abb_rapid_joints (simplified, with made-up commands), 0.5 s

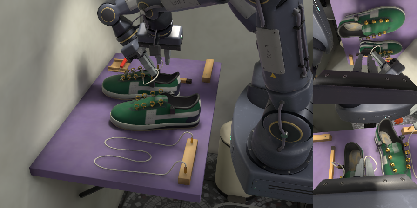R joints -32 54 -30 71 11 99 9, 442 -84 119, -58 0 -82, -1 100 0, 5. L joints -14 18 14 105 3 54 -64, 392 4 206, 0 -46 -89, 100 0 0, 13. Torso joints 473. Base. Camera 210 913 645, 18 -82 -54, -98 -22 0
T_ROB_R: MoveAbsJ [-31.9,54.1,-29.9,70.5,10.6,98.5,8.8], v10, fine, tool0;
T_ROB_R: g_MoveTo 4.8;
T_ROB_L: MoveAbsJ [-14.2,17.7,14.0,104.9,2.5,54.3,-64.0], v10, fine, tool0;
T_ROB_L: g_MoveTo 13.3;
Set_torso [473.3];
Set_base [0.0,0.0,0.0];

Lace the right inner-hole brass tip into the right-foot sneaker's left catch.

T_ROB_R: MoveAbsJ [-32.5,55.0,-31.3,70.9,11.6,97.7,7.9], v20, fine, tool0;
T_ROB_R: g_MoveTo 0.0;
T_ROB_L: MoveAbsJ [-14.2,17.8,14.0,104.8,2.5,54.4,-64.0], v10, fine, tool0;
